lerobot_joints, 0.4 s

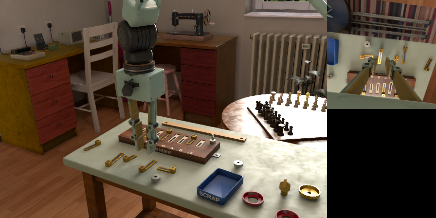R joints 28 48 106 -1 25 -115, 701 -357 841, 1 -2 -100, 100 -2 1, 32. Torso joints 150. Base. Camera 147 381 1326, 51 -78 -37, -85 -53 -4
{"j1.pos": 27.8, "j2.pos": 47.7, "j3.pos": 106.5, "j4.pos": -1.4, "j5.pos": 25.0, "j6.pos": -115.2, "grip.pos": 18, "t1.pos": 150.1, "forward.pos": 0.0, "left.pos": 0.0, "turn_left.pos": 0.0}

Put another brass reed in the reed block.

{"j1.pos": 25.9, "j2.pos": 49.2, "j3.pos": 108.6, "j4.pos": -0.5, "j5.pos": 22.3, "j6.pos": -113.6, "grip.pos": 18, "t1.pos": 150.0, "forward.pos": 0.0, "left.pos": 0.0, "turn_left.pos": 0.0}
